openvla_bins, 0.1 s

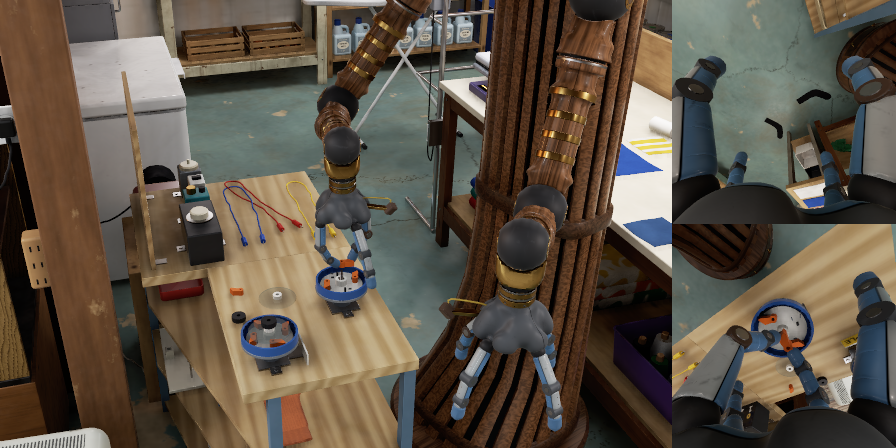R 18 78 1822, 2 87 50, -87 26 -42, 21, tips 0 -20 179, 122 0 175, 0 20 179, -121 0 175. L 293 277 1367, 1 87 49, -58 -40 71, 195, tips 0 110 179, 110 0 179, 0 -110 179, -110 0 179. Base. Camera 1089, -1 -87 -49

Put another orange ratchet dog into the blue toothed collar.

130 135 126 128 137 133 8 128 128 128 128 128 128 128 128 128 128 128 128 128 128 128 128 128 128 255 128 128 128 128 128 128 128 128 128 128 128 128 128 128 128
